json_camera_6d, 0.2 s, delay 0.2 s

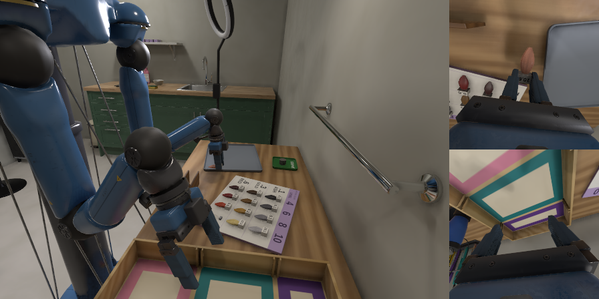R -38 200 421, 40 90 19, 40 -35 85, 94. L -22 69 1036, 10 91 41, 26 -42 87, 25. Base. Camera 540, 2 -92 -39
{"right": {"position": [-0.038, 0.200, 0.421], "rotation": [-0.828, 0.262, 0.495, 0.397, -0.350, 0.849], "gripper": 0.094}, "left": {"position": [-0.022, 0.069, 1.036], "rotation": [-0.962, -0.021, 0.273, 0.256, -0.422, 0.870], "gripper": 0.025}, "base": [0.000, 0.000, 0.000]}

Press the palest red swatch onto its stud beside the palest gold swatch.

{"right": {"position": [-0.038, 0.200, 0.421], "rotation": [-0.828, 0.262, 0.495, 0.396, -0.350, 0.849], "gripper": 0.094}, "left": {"position": [-0.018, 0.116, 0.929], "rotation": [-0.941, -0.039, 0.336, 0.326, -0.377, 0.867], "gripper": 0.012}, "base": [0.000, 0.000, 0.000]}
